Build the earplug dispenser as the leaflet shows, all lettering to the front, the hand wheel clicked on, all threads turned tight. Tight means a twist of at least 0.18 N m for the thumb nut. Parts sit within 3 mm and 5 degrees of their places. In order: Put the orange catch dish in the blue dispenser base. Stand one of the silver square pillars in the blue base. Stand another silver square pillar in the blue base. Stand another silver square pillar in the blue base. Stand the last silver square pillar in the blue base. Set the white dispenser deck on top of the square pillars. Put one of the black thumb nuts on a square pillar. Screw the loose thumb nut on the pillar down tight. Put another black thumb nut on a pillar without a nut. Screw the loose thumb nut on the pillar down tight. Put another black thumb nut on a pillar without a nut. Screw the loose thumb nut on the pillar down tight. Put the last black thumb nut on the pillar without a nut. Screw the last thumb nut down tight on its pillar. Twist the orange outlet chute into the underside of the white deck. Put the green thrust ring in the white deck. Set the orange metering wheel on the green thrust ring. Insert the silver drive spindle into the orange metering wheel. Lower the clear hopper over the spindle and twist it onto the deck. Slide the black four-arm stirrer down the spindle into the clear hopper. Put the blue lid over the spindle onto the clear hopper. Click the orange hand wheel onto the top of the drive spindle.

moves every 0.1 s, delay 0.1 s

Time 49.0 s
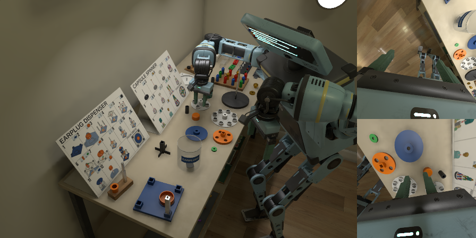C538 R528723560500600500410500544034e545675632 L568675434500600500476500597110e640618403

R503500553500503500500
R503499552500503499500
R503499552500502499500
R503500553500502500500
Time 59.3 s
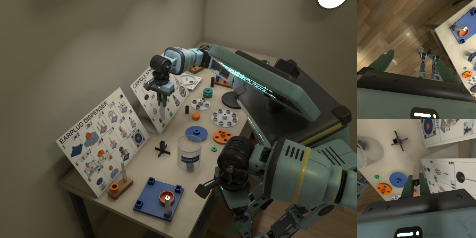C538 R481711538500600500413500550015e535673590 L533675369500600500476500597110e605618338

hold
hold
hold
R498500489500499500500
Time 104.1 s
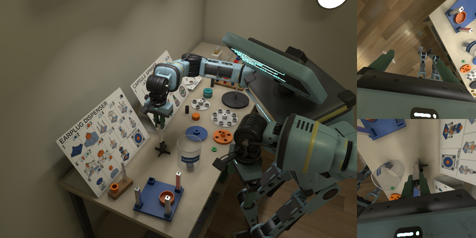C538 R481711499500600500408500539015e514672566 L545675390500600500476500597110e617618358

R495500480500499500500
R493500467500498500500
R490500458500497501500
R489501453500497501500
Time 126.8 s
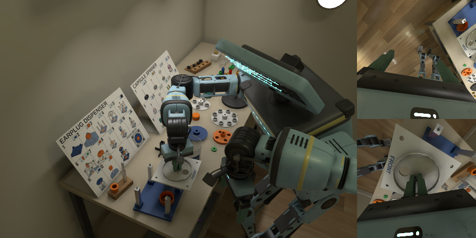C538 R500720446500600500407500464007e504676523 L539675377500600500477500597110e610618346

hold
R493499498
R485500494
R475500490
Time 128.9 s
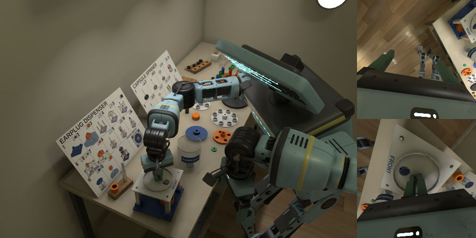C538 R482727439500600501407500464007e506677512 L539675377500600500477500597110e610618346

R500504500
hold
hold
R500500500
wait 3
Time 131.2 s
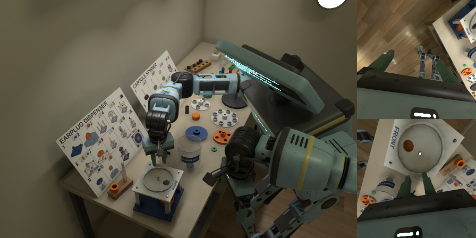C538 R482719456499600500407499463030e504675529 L539675378500600500477500597110e610618346

R501503509501499499500
hold
R500500500500500500500
hold
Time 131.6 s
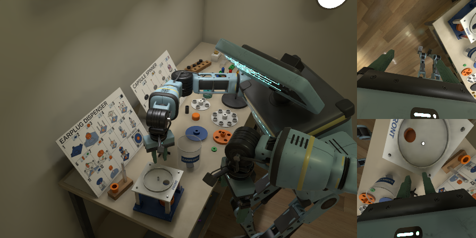C538 R483720458500600500407500462030e504675532 L539675377500600500477500597110e610618346

hold
hold
B498498500
B495494500
B491489500
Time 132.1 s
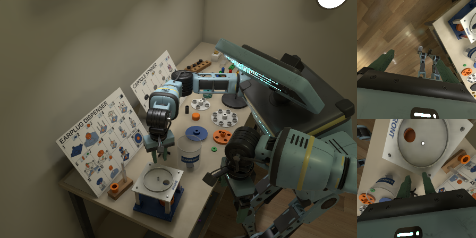C538 R483720458500600500407500462030e504675532 L539676378500600500477500597110e610618347

B487484500
B483480500
B480477500
B477474500
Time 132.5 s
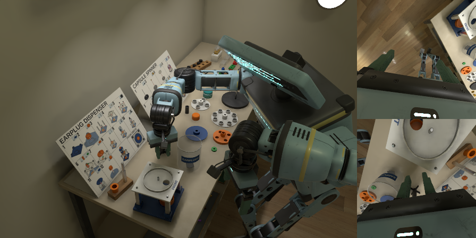C538 R486720466500600500407500462030e508675539 L542675385500600500477500597110e614618354

B475470500
B473467500
B471466500
B469464500
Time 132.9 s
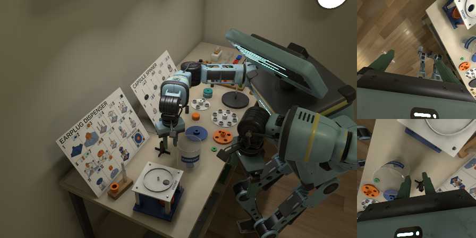C538 R495720483500600500407500462030e518675559 L551675402500600500477500597110e623618373

B468463500
B468462500
B468462500
B468463500
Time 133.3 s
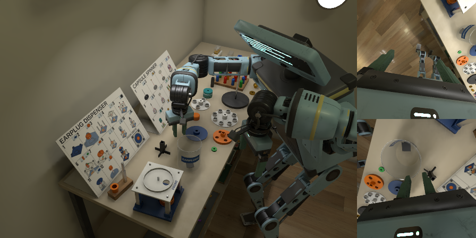C538 R503720499499600500407500462030e525675573 L559675419500600500477500597110e630618387

B469464500
B471466500
B473468500
B475470500
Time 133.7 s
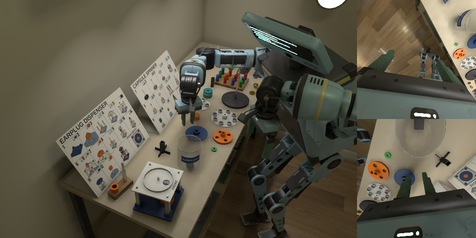C538 R513720518499600500407499462030e534675591 L569675437500600500477500597110e640618406

B478473500
B481477500
B483481500
B487485500
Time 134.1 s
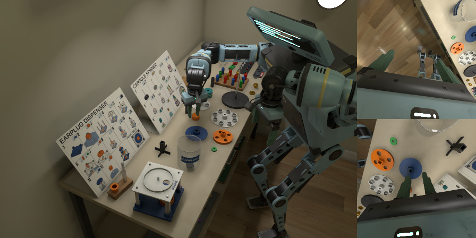C538 R519720532499600500407499462030e541675605 L575675451500600500477500597110e646618420

B491489500
B495494500
B498498500
hold
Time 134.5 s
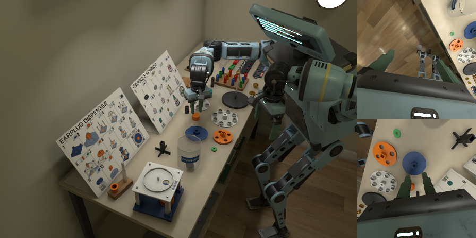C538 R522720538499600500407499462030e544675611 L578675457500600500477500597110e649618426

hold
hold
hold
R500501511
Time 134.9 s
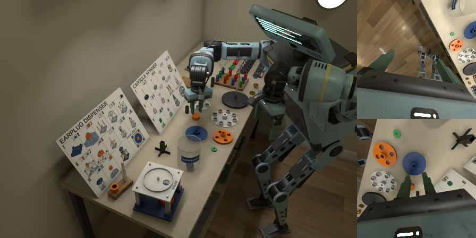C538 R522720538500600500407500462030e544675611 L578675457500600500477500597110e649618426

R500502523
R499503538500499500500
R499504549
R499504554
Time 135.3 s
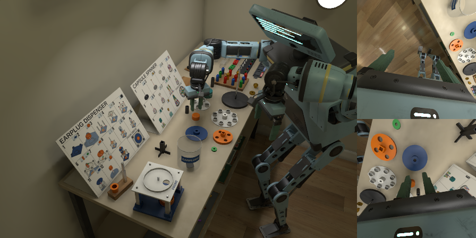C538 R522721547499600500408499462030e545676620 L578675457500600500477500597110e649618426

R499504554500499499500
R499504553
R499504553500499500500
R499504554500499500500
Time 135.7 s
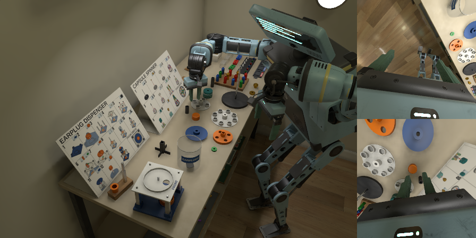C538 R521723573499600500408499460030e553678646 L578675457500600500477500597110e649618426

R500505554
R500505554501499499500
R499504554e528496536
R499504554500499500500
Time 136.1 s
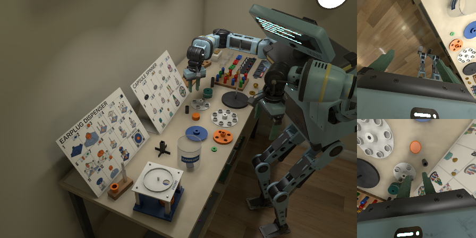C538 R520725597500600500409500459030e564678663 L578675457500600500477500597110e649618426

R499504554500499500500
R499504554
R499504554500499500500
R499504553
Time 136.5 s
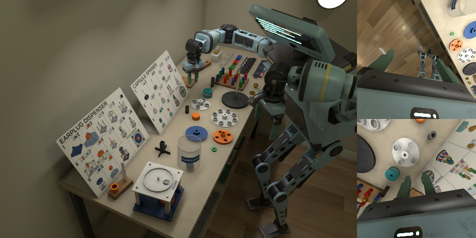C538 R520726617500600500409500458030e574678672 L578675457500600500477500597110e649618426

R499504554501499500500
R499504554501499500500
R499504554500499500500
R499504554500499500500
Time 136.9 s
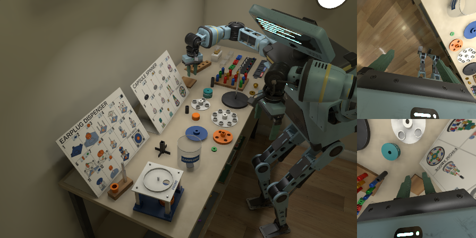C538 R519728640500600500410500456030e585677681 L578675457500600500477500597110e649618426

R499505554
R499504554500499500500
R499504553
R499504553501499500500
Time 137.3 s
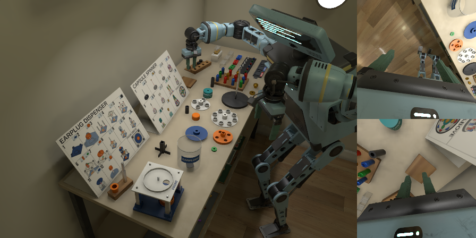C538 R518730667500600499411500455030e594676685 L578675457500600500477500597110e649618426

R499504553501499500500
R499504554
R499505554500499500500
R499509552
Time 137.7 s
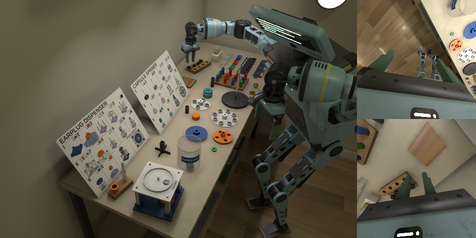C538 R518732690500600499411500454030e594677685 L578675457500600500477500597110e649618426

R499515548501499500500e488501495
R499526537
R499533526
R499530516
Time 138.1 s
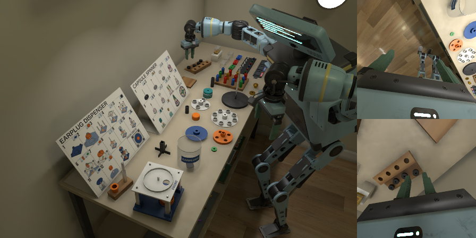C538 R517738708500600499412500453030e590677683 L578675457500600500477500597110e649617426

R499520510
R500510504
R500503501
hold
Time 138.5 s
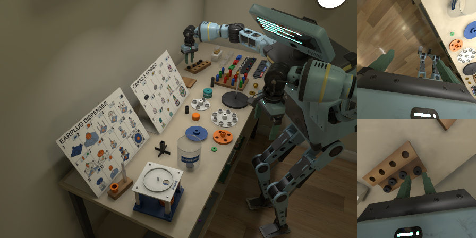C538 R517748713500600500412500453030e586681681 L578675457500600500477500597110e649618426

hold
hold
hold
R499509499
R499519498
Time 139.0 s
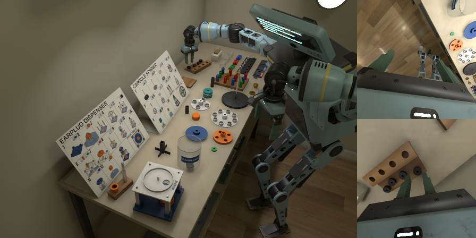C538 R517749712500600500412500453030e586681681 L578675457500600500477500597110e649618426

R499521498
R499517499
R499510500
R500503500500500501500
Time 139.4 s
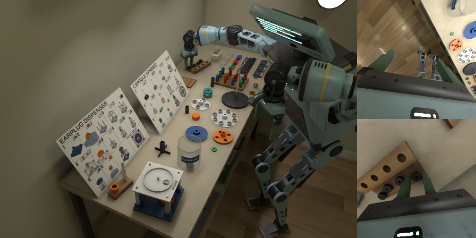C538 R516756712500600500412500453030e584683680 L578675457500600500477500597110e649618426

hold
hold
hold
R500501500500500500485
hold
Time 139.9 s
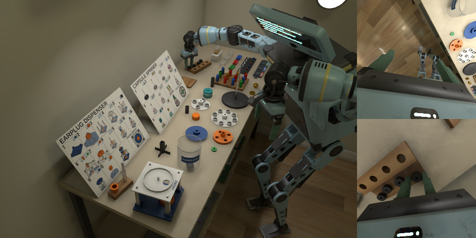C538 R516756712500600500412500453030e585684680 L578675457500600500477500597110e649618426

R500500500
hold
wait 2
R500489500
R500476500
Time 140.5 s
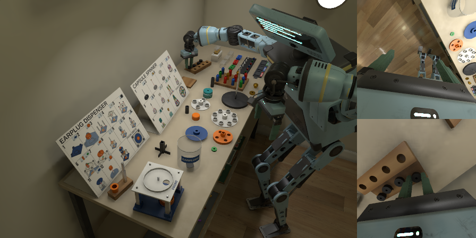C538 R516756712500600500412500453024e585684680 L578675457500600500477500597110e649618426

R500463496500499500500
R501454489
R502453480500499499500
R503459471500499499500
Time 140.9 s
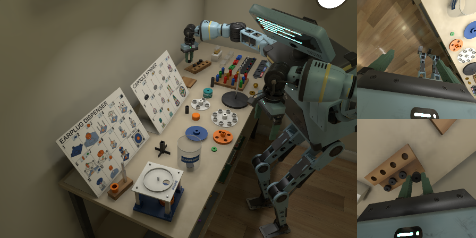C538 R517739709499600500412500452024e590677684 L578675457500600500477500597110e649618426

R503474459500498499500
R503489450499497499500
R504496446499496500500
R504497445499496500500
